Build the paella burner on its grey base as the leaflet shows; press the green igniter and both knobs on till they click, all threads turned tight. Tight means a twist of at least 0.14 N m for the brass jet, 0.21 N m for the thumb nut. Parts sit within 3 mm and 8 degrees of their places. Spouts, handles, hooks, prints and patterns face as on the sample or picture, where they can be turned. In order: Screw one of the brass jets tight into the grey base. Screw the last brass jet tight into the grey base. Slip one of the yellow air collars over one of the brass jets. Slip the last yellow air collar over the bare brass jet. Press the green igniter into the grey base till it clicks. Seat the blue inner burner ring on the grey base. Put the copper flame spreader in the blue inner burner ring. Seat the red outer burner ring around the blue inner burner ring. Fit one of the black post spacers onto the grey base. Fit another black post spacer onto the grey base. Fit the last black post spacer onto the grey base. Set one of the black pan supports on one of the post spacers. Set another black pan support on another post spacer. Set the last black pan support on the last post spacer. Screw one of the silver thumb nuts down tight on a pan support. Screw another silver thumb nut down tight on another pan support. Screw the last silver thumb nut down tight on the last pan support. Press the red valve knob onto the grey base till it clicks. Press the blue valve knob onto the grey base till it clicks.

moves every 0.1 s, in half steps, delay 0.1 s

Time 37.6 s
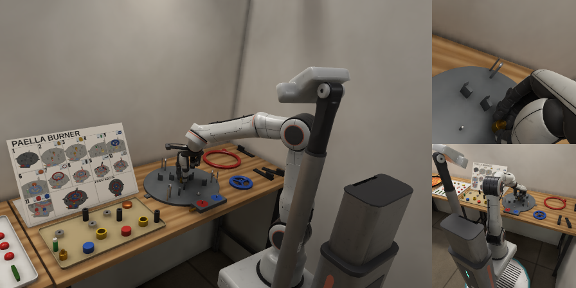C523 R487679575499600500479500598009t516550675i535581678m507580677r486558585l470558577e576579484

Rt513534486i495482492m500483491r500501496l500501497
Rt513538483i495479491m500481490r499501497
R502498500500504500500r499502498l500501498
R502498500500516500500t513538483i494479491
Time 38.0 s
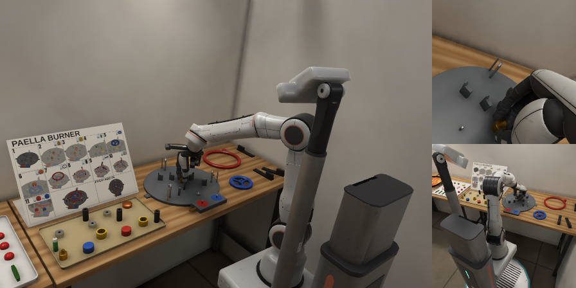C523 R487679575500600501480499598009t517550675i536581678m509580677r486559580l469559573e576579485

R500498498500530500500t513538484r500502499
R498498498498538500500
R500498498498536500500
R500498498498522500500t515538483
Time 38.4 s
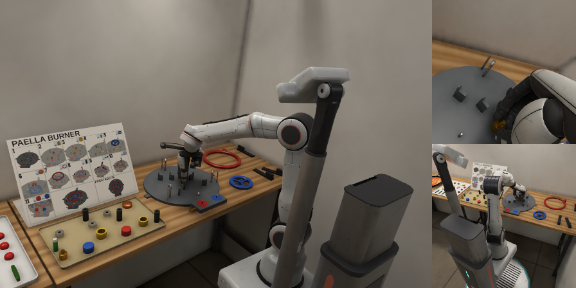C523 R487679575500600501498499600010t516550675i535582678m510580678r486561579l469560572e573579486

hold
Rt518538483i495478491m497480489
R500498498500502500500
hold
